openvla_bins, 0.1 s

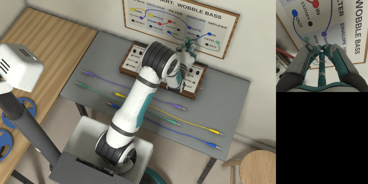R 250 -236 1577, 32 -80 50, 89 8 -44, 9, tips 0 -12 147, 12 -4 147, 8 10 147, -7 10 147, -12 -4 146. Base. Camera 2347, -3 -48 -88

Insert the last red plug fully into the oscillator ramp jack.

129 128 126 129 130 128 12 128 128 128 128 128 128 128 128 128 128 128 128 128 128 128 128 128 128
